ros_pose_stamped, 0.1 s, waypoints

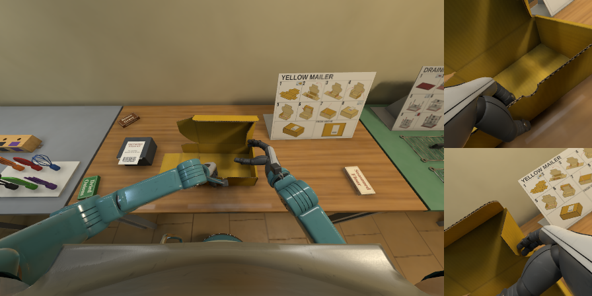R 420 -81 158, 48 81 -34, 83 -55 -13, 84, tips 15 -3 125, 21 98 125, 4 94 125. L 360 31 15, -22 -17 -96, -98 4 22, 0, tips 17 -36 124, 22 -49 123, 5 -49 122. Base. Head 0 55. Camera 125 0 593, 58 0 -82, 0 -100 0
right_pose: {position: {x: 0.4198, y: -0.0814, z: 0.1582}, orientation: {x: -0.739, y: -0.355, z: -0.476, w: 0.318}}
right_gripper: {position: 0.0838}
right_thumb: {thumb_x: 0.0148, thumb_y: -0.0027, thumb_z: 0.1245}
right_index: {index_x: 0.0207, index_y: 0.0980, index_z: 0.1250}
right_middle: {middle_x: 0.0041, middle_y: 0.0941, middle_z: 0.1251}
left_pose: {position: {x: 0.3604, y: 0.0306, z: 0.0150}, orientation: {x: 0.692, y: -0.708, z: -0.017, w: 0.139}}
left_gripper: {position: 0.0000}
left_thumb: {thumb_x: 0.0168, thumb_y: -0.0358, thumb_z: 0.1237}
left_index: {index_x: 0.0215, index_y: -0.0485, index_z: 0.1229}
left_middle: {middle_x: 0.0046, middle_y: -0.0486, middle_z: 0.1218}
base: {forward: 0.0000, left: 0.0000, turn_left: 0.000}
head: {pan: -0.001, tilt: 0.956}

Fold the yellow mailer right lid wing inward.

right_pose: {position: {x: 0.4164, y: -0.0892, z: 0.1572}, orientation: {x: -0.739, y: -0.354, z: -0.475, w: 0.319}}
right_gripper: {position: 0.0829}
right_thumb: {thumb_x: 0.0150, thumb_y: -0.0022, thumb_z: 0.1245}
right_index: {index_x: 0.0217, index_y: 0.0940, index_z: 0.1250}
right_middle: {middle_x: 0.0041, middle_y: 0.0956, middle_z: 0.1255}
left_pose: {position: {x: 0.3588, y: 0.0346, z: 0.0034}, orientation: {x: 0.696, y: -0.703, z: -0.027, w: 0.143}}
left_thumb: {thumb_x: 0.0172, thumb_y: -0.0540, thumb_z: 0.1170}
left_index: {index_x: 0.0205, index_y: -0.0419, index_z: 0.1198}
left_middle: {middle_x: 0.0046, middle_y: -0.0483, middle_z: 0.1226}
base: {forward: -0.0004, left: 0.0007, turn_left: 0.000}
head: {pan: -0.009, tilt: 0.956}
